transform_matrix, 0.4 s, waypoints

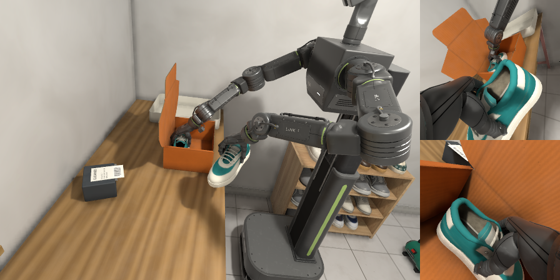R 653 -32 53, 0 0 -100, 100 2 0, 59, tips 13 4 104, 18 74 106, 4 77 105, -10 79 102, -24 79 90. L 437 240 209, 0 0 -100, -79 61 0, 57, tips 13 -2 105, 18 -70 105, 3 -73 105, -10 -74 102, -23 -68 92. Base. Camera 550 961 704, -3 -85 -52, -99 -4 11
right matrix: -0.016 1.000 0.000 0.653 1.000 0.016 -0.004 -0.032 -0.004 0.000 -1.000 0.053; gripper: 0.059; thumb: 0.013 0.004 0.104; index: 0.018 0.074 0.106; middle: 0.004 0.077 0.105; ring: -0.010 0.079 0.102; little: -0.024 0.079 0.090
left matrix: -0.609 -0.793 0.002 0.437 -0.793 0.609 -0.003 0.240 0.001 -0.004 -1.000 0.209; gripper: 0.057; thumb: 0.013 -0.002 0.105; index: 0.018 -0.070 0.105; middle: 0.003 -0.073 0.105; ring: -0.010 -0.074 0.102; little: -0.023 -0.068 0.092
base: 0.000 0.000 0.000

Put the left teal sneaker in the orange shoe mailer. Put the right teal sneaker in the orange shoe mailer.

right matrix: -0.015 1.000 0.003 0.653 1.000 0.015 -0.005 -0.032 -0.005 0.003 -1.000 0.050; gripper: 0.046; thumb: 0.013 0.005 0.104; index: 0.018 0.073 0.106; middle: 0.004 0.076 0.105; ring: -0.010 0.079 0.103; little: -0.024 0.079 0.091
left matrix: -0.610 -0.793 0.004 0.437 -0.793 0.610 -0.001 0.240 -0.001 -0.004 -1.000 0.210; gripper: 0.043; thumb: 0.013 -0.029 0.102; index: 0.017 -0.055 0.103; middle: 0.003 -0.064 0.104; ring: -0.010 -0.071 0.102; little: -0.022 -0.067 0.092
